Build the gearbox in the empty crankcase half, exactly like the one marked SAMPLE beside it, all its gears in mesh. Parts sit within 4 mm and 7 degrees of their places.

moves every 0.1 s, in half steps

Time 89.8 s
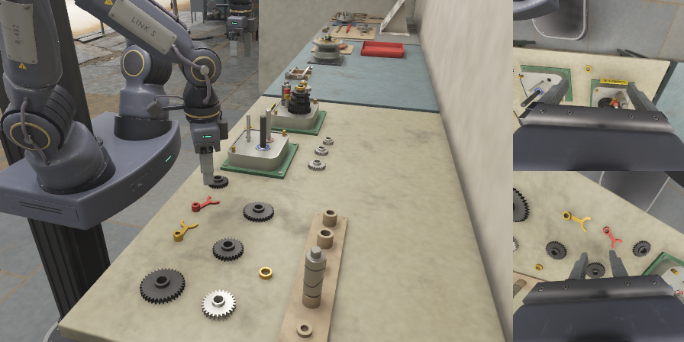C529 R473603427500600500477500597040e415494409 L488575558500600500529500596110e413495566

R467518384
R467518388
R467518388
R468518387
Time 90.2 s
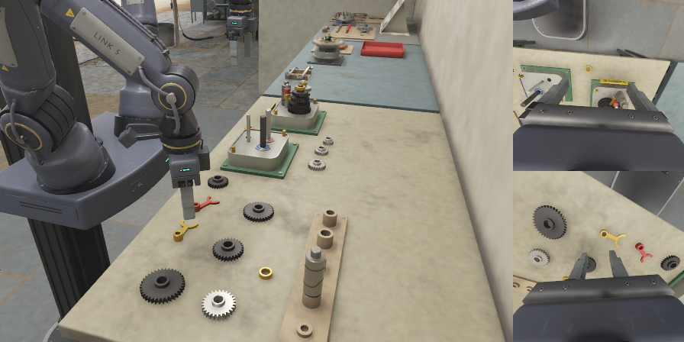C529 R467607403500600501477499597040e409495403 L488575558500600500529500596110e413495566

R467518388
R467522393
R471526404
R480530432
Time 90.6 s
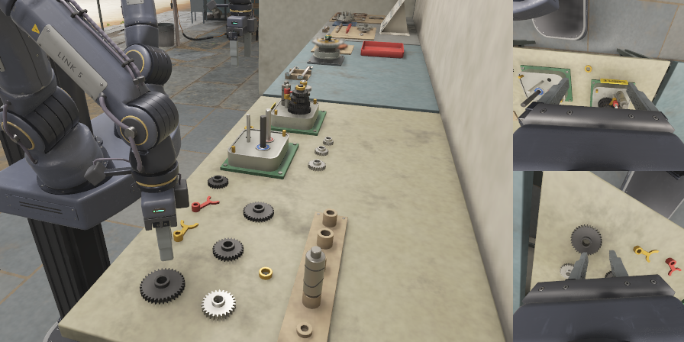C529 R461611384500600501477499597040e408497398 L488575558500600500529500596110e413495566

R489528462
R494522484
R496514494
R500508500
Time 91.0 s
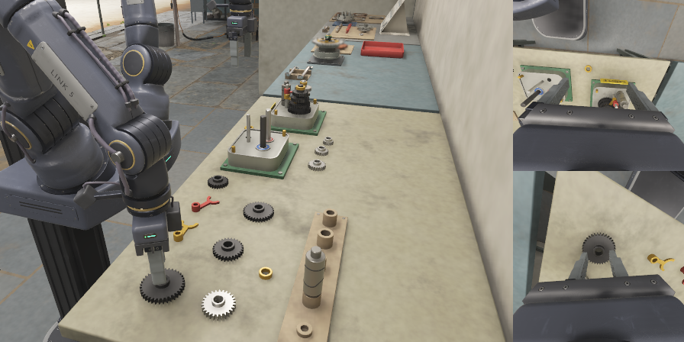C529 R459617376500600500477500597040e411499395 L488575558500600500529500596110e413495566

R499504502
hold
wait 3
R499500502
R498500504
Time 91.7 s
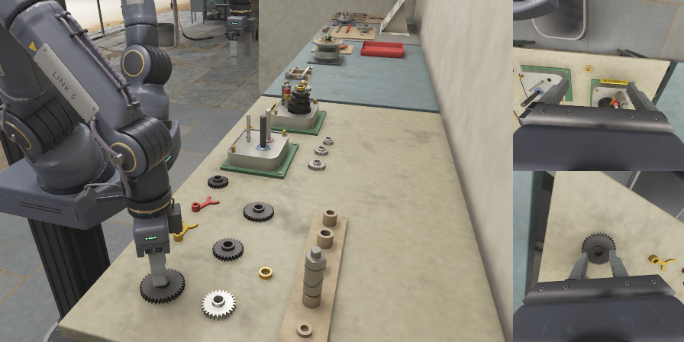C529 R459618376500600500477500597040e412500395 L488575558500600500529500596110e413495566

hold
R499498502
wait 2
R500510500
R500520500
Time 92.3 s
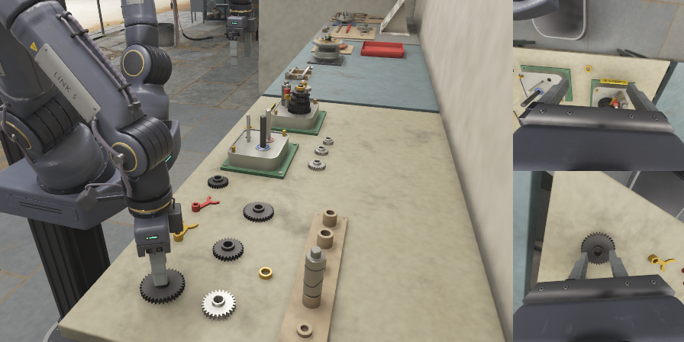C529 R459618377500600500477500597040e412500395 L488575558500600500529500596110e413495566

R500526500
R497524501
R497514501
hold
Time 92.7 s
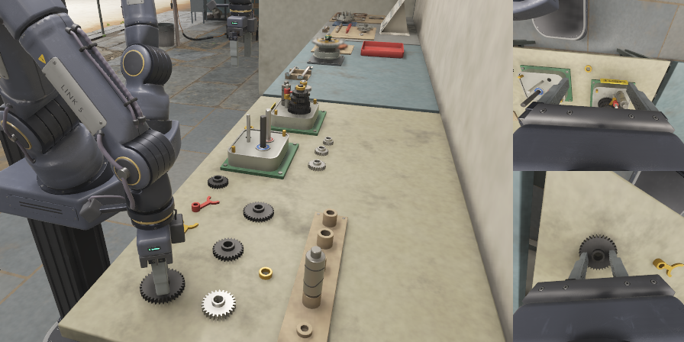C529 R460623377500600500477500597040e416502393 L488575558500600500529500596110e413495566

hold
R497500501500500500460
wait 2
R498498499
hold
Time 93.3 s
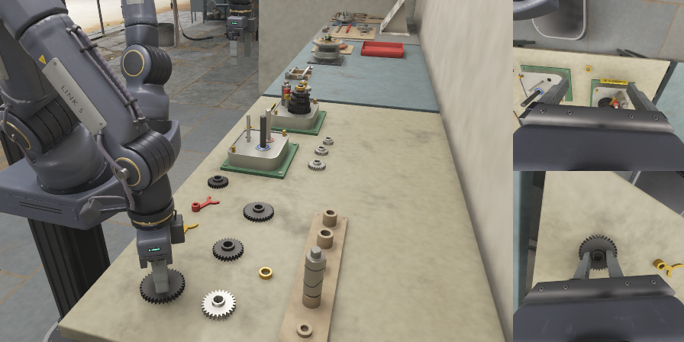C529 R460623377500600500477500597029e416502393 L488575558500600500529500596110e413495566

hold
hold
hold
R500482504
R505466513
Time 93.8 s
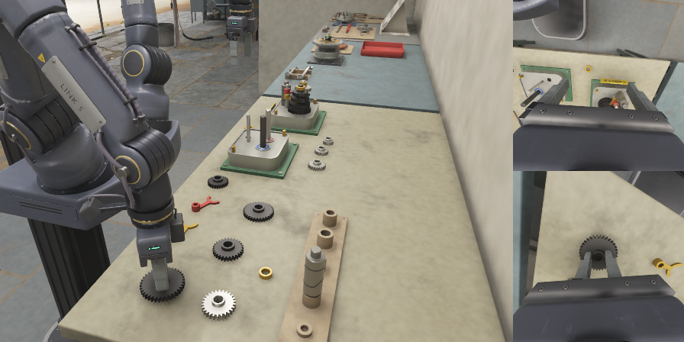C529 R460621377500600500477500597025e415502394 L488575558500600500529500596110e413495566

R516454542
R526454573
R535456597500502500500
R539460608
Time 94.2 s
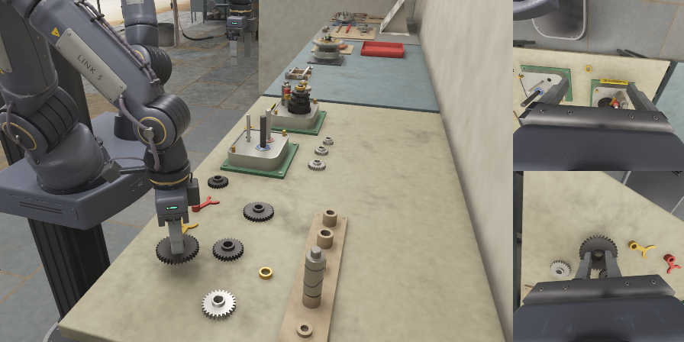C529 R466613392500600500478500598025e412498400 L488575558500600500529500596110e413495566

R540464610500502500500
R541466609501502498500
R541466609
R541466609502502501500
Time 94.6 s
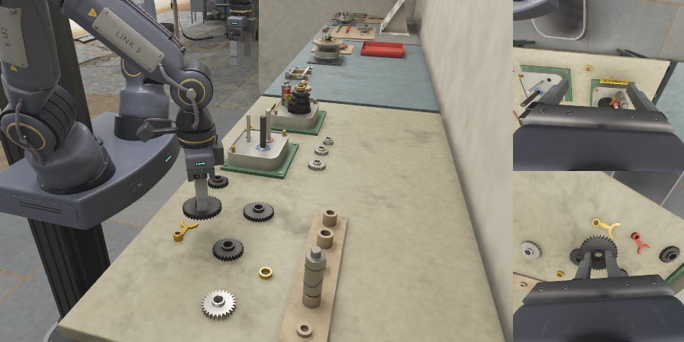C529 R474606414500600500479500598025e415496406 L488575558500600500529500596110e413495566

R540464610500502500500
R540464610500502500500
R540464610501502498500
R539466608
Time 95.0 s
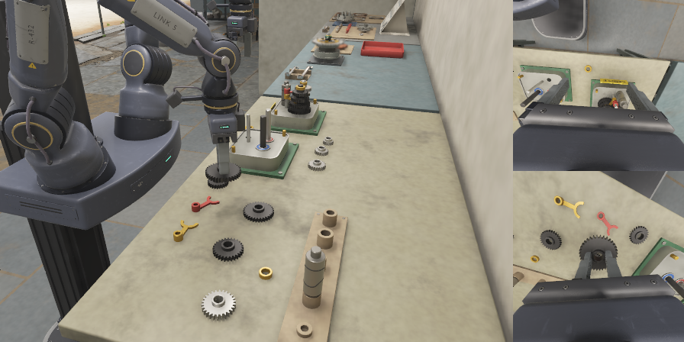C529 R483599437500600500481500598025e422495414 L488575558500600500529500596110e413495566

R539466608500502500500
R540466606500502500500
R541464609503502499500
R539464608503502499500
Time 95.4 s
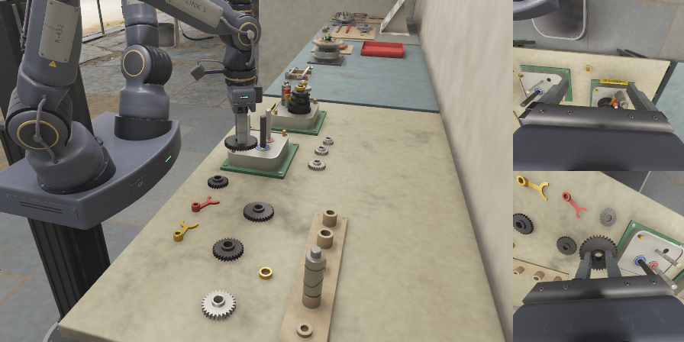C529 R492593459500600500482500598025e431497423 L488575558500600500529500596110e413495566

R539466608
R539466608500502500500
R540468606
R537472598501502498500
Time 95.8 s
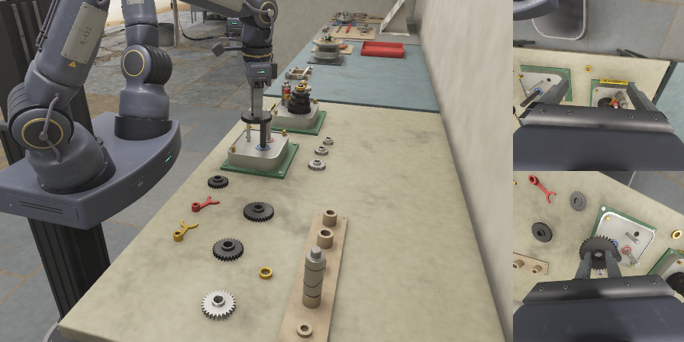C529 R500587482499600500484500599025e440501437 L488575558500600500529500596110e413495566

R526484573
R517496549
R507506523
R501508507500500500500
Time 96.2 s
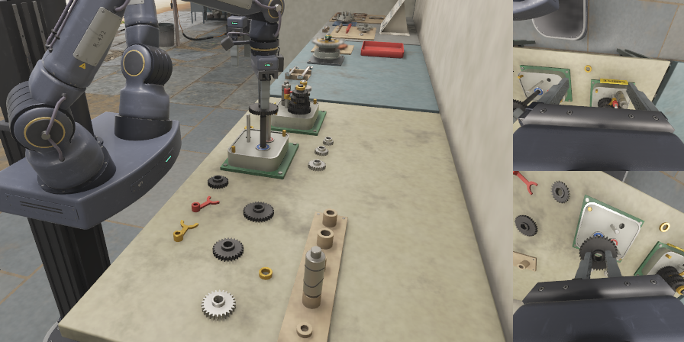C529 R504587491500600500484500599025e444505445 L488575558500600500529500596110e413495566

R499506497
hold
hold
R496498498
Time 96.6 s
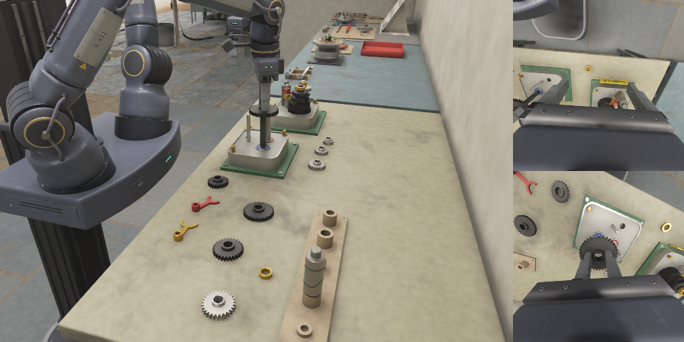C529 R504587491500600500484500599025e445505445 L488575558500600500529500596110e413495566

hold
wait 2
R498496499
R498502499
R496514498
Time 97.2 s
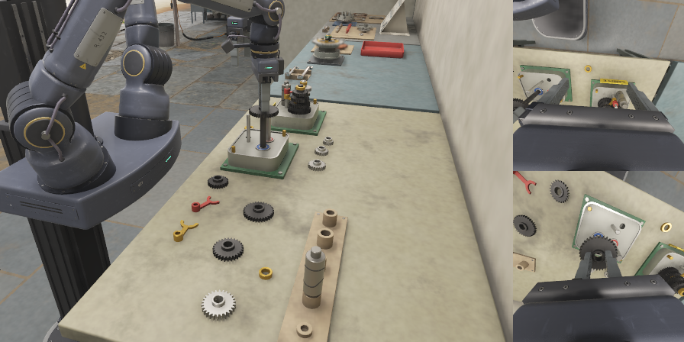C529 R504588491500600500484500599025e445505445 L488575558500600500529500596110e413495566

R497524497
R497530497
R496532498
R496534498
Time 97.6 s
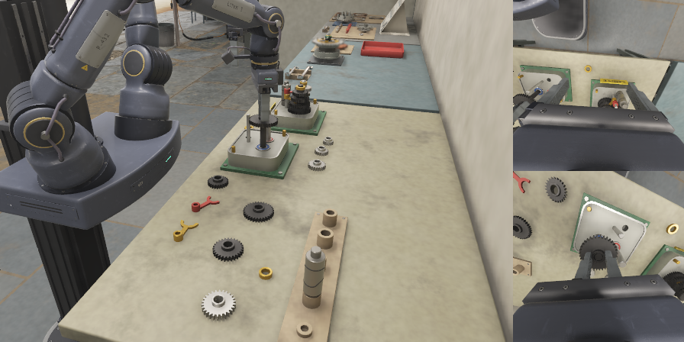C529 R504595491500600500484500599025e446507445 L488575558500600500529500596110e413495566

R498534499
R498536499
R498544499
R498552499
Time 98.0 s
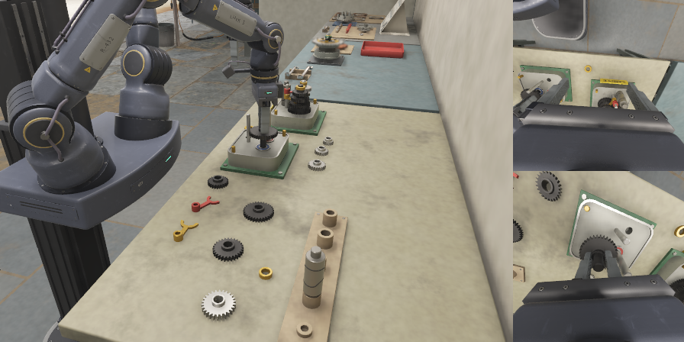C529 R504604491500600500484500599025e449509447 L488575558500600500529500596110e413495566

R496550498
R496536498
R497520497
hold
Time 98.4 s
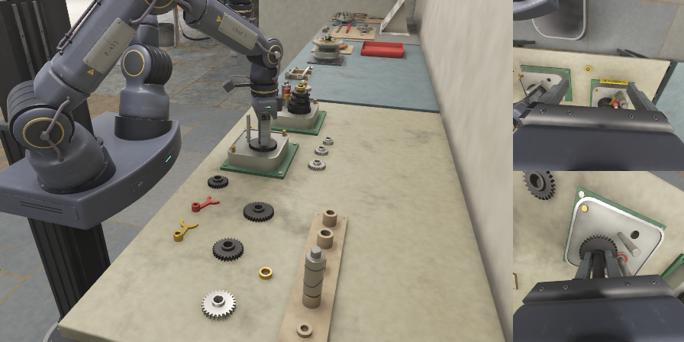C529 R504611491500600500484500599025e452512448 L488575558500600500529500596110e413495566

hold
R498498499
hold
R498500499500498500512
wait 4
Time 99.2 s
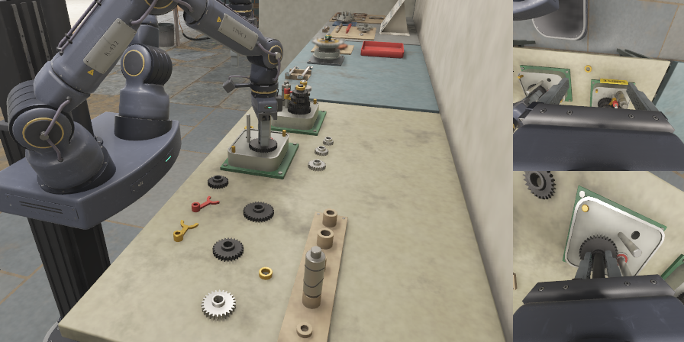C529 R504611491500600500483500599025e452512448 L488575558500600500529500596110e413495566

hold
hold
hold
hold
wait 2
